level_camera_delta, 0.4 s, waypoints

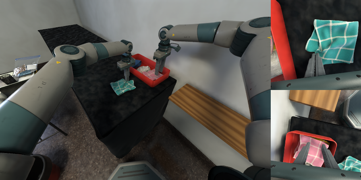R 173 427 599, 0 100 0, -71 0 -70, 44. L -68 509 615, -3 100 -2, -75 -3 -66, 2. Base. Head -6 46. Camera 524, 0 72 69, 100 0 0

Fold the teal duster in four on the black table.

R500500500 L498502498500500500505 B500500500
